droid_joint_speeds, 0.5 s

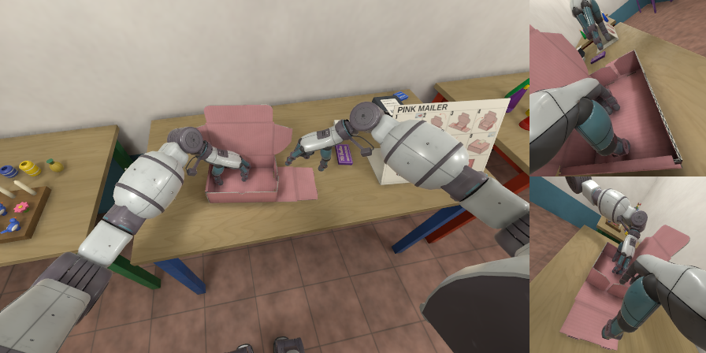R joints 34 51 -35 99 93 -62 -57, 587 -236 899, 5 16 -99, 23 96 16, 69, tips 22 -3 153, 22 119 155, 8 55 93. L joints 40 23 -40 84 65 -73 -53, 636 31 803, 0 0 -100, -11 99 0, 71, tips 21 -13 153, 30 -103 155, 6 -105 154. Torso joints 562. Base. Head -9 54. Camera 104 -12 1532, 58 -9 -81, -16 -99 0

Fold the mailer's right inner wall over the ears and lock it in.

[-0.11, -0.03, 0.08, -0.19, 0.17, 0.03, -0.32, 0.66, -0.001, 0.033, -0.018, 0.000, -0.035, -0.016, 0.000, 0.000, 0.000, 0.00, 0.00, 0.00, 0.00, 0.00, 0.00, 0.00, 0.33, 0.000, 0.002, -0.001, 0.000, 0.000, 0.000, 0.000, 0.000, 0.000, 0.000, 0.000, 0.000, 0.000, 0.00, 0.00]
